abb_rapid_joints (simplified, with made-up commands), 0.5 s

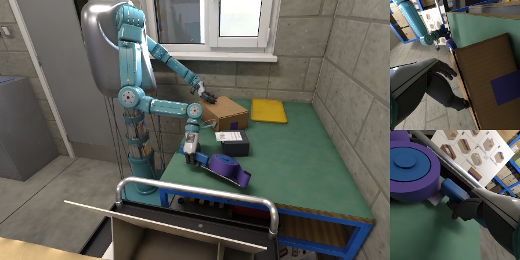R joints -14 12 33 91 -18 -90 106, 145 -562 833, 5 -4 -100, -71 -71 0, 0, tips 44 73 100, 20 37 99, 7 37 68. L joints 49 0 -92 53 -15 16 -6, 453 -181 937, 69 -55 -46, 59 80 -7, 70, tips 14 -4 125, 21 -89 126, 4 -89 125. Torso joints 472. Base. Camera -134 -1227 1409, 35 80 -49, 91 -41 -3
T_ROB_R: MoveAbsJ [-14.4,11.7,32.9,91.0,-18.0,-89.8,106.3], v10, fine, tool0;
T_ROB_R: g_MoveTo 0.0;
T_ROB_R: Set_thumb [44.2,72.9,99.9];
T_ROB_R: Set_index [20.4,37.1,98.7];
T_ROB_R: Set_middle [7.0,37.2,68.1];
T_ROB_L: MoveAbsJ [49.1,0.0,-92.3,53.1,-14.6,15.8,-6.3], v10, fine, tool0;
T_ROB_L: g_MoveTo 70.2;
T_ROB_L: Set_thumb [14.3,-4.0,124.7];
T_ROB_L: Set_index [21.2,-89.0,125.8];
T_ROB_L: Set_middle [3.7,-89.4,125.1];
Set_torso [472.4];
Set_base [0.0,0.0,0.0];

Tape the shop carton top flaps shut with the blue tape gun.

T_ROB_R: MoveAbsJ [-17.7,13.2,33.0,101.7,-17.0,-96.3,102.2], v100, fine, tool0;
T_ROB_R: Set_thumb [38.8,88.4,85.5];
T_ROB_R: Set_index [19.6,31.0,93.1];
T_ROB_R: Set_middle [7.7,39.2,63.0];
T_ROB_L: MoveAbsJ [48.7,-0.8,-92.4,51.1,-14.5,16.6,-6.2], v20, fine, tool0;
T_ROB_L: g_MoveTo 66.9;
T_ROB_L: Set_thumb [24.3,-7.2,125.1];
T_ROB_L: Set_index [24.3,-87.7,126.2];
T_ROB_L: Set_middle [4.1,-89.2,125.2];
Set_base [0.0,-0.1,0.0];
